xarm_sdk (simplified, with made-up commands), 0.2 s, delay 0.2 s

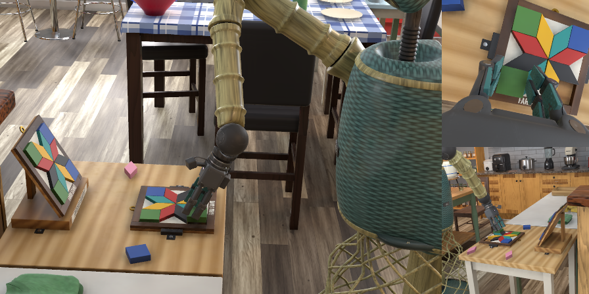R 588 71 60, 43 1 -90, 1 -100 0, 53. Camera 441 1729 1021, 4 -90 -42, -100 -6 3
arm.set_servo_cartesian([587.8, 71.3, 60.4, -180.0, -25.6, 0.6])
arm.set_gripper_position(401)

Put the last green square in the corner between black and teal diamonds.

arm.set_servo_cartesian([588.1, 70.7, 53.3, -179.9, -25.5, 0.6])
arm.set_gripper_position(326)
